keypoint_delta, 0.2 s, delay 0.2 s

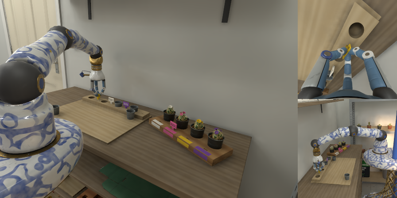R -290 372 1105, 1 100 0, 54 -1 84, 0, tips 0 -9 147, 7 5 145, -5 5 146. Base. Camera 435, 2 33 94, 100 -5 0

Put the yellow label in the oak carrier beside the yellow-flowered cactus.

R503468497503500504498500496t500513493i489490492m512489491 B500500500
